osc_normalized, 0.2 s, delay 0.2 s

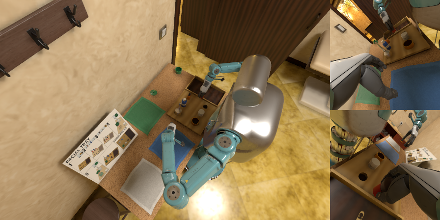R 271 -228 101, 0 0 -100, 17 99 0, 27, tips 15 24 124, 21 66 125, 3 66 125. L 330 200 163, 0 0 -100, -35 94 0, 70, tips 15 -4 125, 21 -89 126, 4 -90 125. Base. Camera 198 559 1223, 21 -41 -89, -88 -48 1

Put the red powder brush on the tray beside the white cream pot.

[-0.113, 0.072, -0.066, 0.001, 0.002, 0.020, 0.75, 0.000, 0.000, 0.000, 0.000, 0.000, 0.000, 0.000, 0.000, 0.000, 0.000, 0.000, 0.000, 0.000, 0.000, 0.000, -0.47, 0.000, 0.000, 0.000, 0.000, 0.000, 0.000, 0.000, 0.000, 0.000, 0.000, 0.000, 0.000]
